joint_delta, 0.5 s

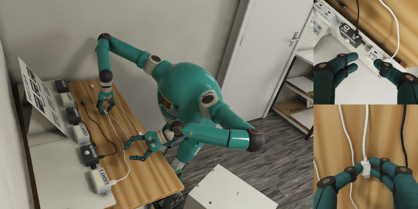R joints 125 86 -97 129 98 -73 74, 415 -234 35, -1 1 -100, 99 -14 -1, 11, tips 0 -13 143, 12 14 146, -12 14 146. L joints 93 99 -58 129 74 -37 -6, 552 202 154, 65 -45 -61, -1 80 -60, 29, tips 0 24 145, 12 -22 147, -12 -23 147. Torso joints 359. Base. Camera 1056 827 985, -58 -58 -57, -77 63 13

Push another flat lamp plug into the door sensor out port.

R575391536374593433494490t500539471i500464479m500465479 L500500500500501500499500t500499500i500500500m500500500 B500500500
